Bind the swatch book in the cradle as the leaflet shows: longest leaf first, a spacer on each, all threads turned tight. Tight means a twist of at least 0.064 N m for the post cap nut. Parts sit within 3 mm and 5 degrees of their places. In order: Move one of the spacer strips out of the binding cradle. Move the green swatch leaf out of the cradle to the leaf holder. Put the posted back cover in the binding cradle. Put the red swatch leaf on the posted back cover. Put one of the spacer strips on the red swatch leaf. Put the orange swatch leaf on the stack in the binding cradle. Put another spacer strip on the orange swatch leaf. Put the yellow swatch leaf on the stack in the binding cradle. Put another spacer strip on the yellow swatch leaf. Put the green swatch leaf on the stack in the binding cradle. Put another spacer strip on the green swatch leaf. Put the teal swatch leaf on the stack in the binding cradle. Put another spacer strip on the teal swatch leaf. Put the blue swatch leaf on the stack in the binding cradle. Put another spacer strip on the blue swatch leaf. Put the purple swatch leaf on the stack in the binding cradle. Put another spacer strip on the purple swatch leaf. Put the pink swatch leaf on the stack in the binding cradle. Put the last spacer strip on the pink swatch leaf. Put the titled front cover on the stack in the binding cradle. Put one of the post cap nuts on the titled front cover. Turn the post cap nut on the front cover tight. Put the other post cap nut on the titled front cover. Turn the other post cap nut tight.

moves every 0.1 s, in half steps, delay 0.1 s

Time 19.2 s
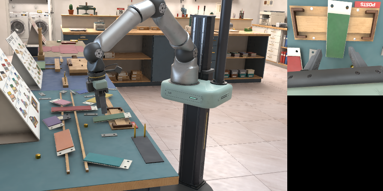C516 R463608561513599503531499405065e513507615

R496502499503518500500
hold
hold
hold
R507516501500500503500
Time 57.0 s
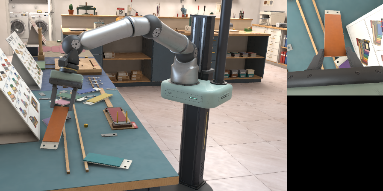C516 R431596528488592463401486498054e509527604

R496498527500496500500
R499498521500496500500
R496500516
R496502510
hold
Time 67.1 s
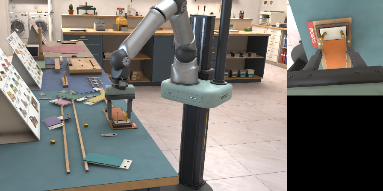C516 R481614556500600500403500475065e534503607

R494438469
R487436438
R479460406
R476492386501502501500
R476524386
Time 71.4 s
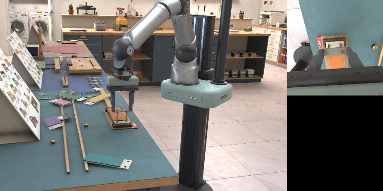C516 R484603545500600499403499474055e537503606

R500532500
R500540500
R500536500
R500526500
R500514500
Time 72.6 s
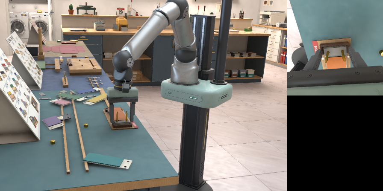C516 R484613545500600499403499474065e535507603

R489470523500506500500
R473472557499516499500
R459486590500526497500
R451496607501532496500
R449502612503534497500
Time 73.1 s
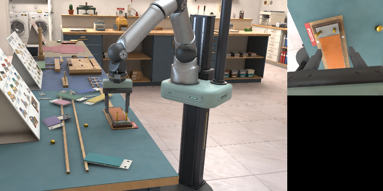C516 R477608560501600499401501489065e534501609

R449504615503534497500
R449504615503534497500
R449504615503534497500
R448504613504534496500
R448504613504534496500
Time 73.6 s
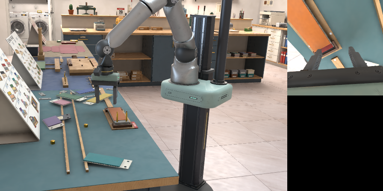C516 R463609591504600500402503522065e527494619

R448504613504534498500
R451502610504532498500
R455502603504530498500
R464504579504524498500
R477502550501516499500
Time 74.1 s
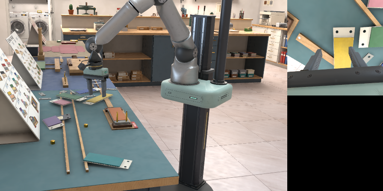C516 R450610621506600502414505550065e517494626

R489500523
R497500509
hold
hold
R501516499501500501500
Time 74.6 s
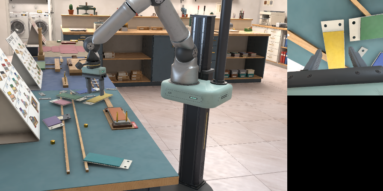C516 R448610626507600502416505554065e514494628

R503530497
R503534497
R501528501
R501518501
hold
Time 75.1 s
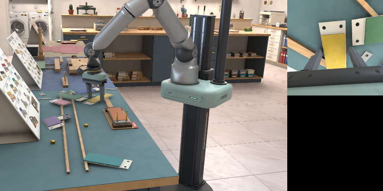C516 R449617625506600502416504554065e512498626

hold
R500500500500500500486
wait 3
R500500500500500500495
hold
hold
R501480496
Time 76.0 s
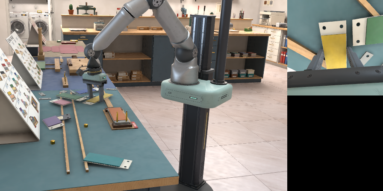C516 R449618625506600502416504554055e512498626

R507462484500496500500
R524456451499482501500
R540464417499468501500
R551472397499462501500
R554480388496460502500
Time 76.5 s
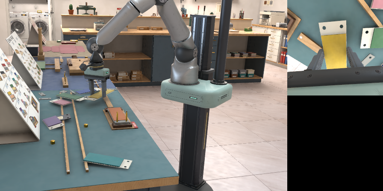C516 R454609615505600502410504543055e519493625

R555484387496460502500
R555486387496458502500
R555486387497458503500
R555486387497460503500
R554486388497460503500
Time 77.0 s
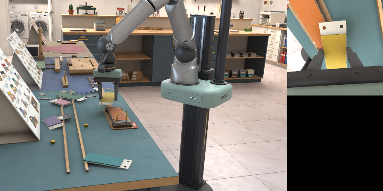C516 R468605584502600501400502505055e531492619

R548488397497462503500
R539490421499472501500
R526494450499482501500
R511496474497490500500
hold
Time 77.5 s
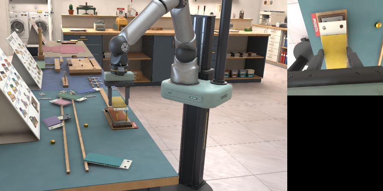C516 R480602560500600500403500475055e536496613

hold
hold
R499508501501500501500
R499516501
R500520500
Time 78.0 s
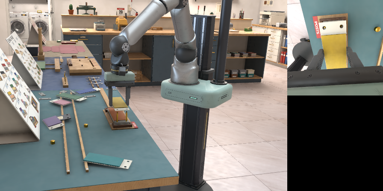C516 R480602559500600500404500474055e536496613

R500524500
R501532501
R500536500
R500532500
R500524500
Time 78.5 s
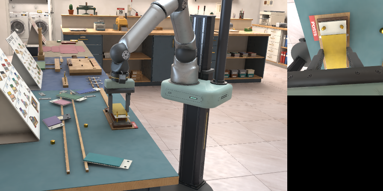C516 R480610559500600500404500474055e535500610

R500512500
R500504500500500500510
hold
hold
hold
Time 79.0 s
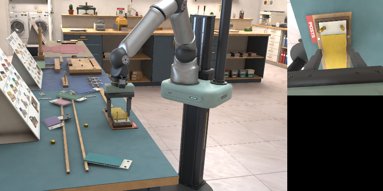C516 R480613559500600500404500474065e534501609

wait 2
R496482510
R488468524
R470474560500496500500
R452490595500492500500
R441498612500492500500
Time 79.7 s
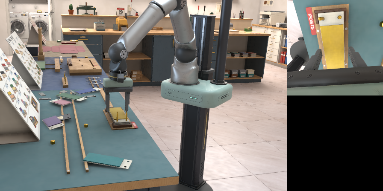C516 R477609566500600500404500472065e533497613

R441504615500492500500e458476553
R442506616500492500500
R440504619501492499500
R441504618501492499500
R441506618500492500500
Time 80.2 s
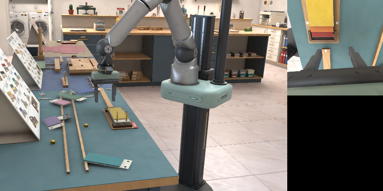C516 R461609597500600500406500465065e522491627

R441504618500492500500
R442504616500492500500
R444506612500492500500
R446506606501494501500
R458504582503496500500
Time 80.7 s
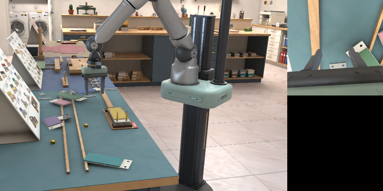C516 R445611630500600499409500458065e510490641

R473502554501496499500
R487500526500498500500
R495500509
hold
hold
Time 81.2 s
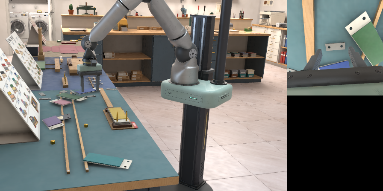C516 R438611643500600500411500455065e505491646

R500516500
R499532499
R499536499
R500530500
R501518501
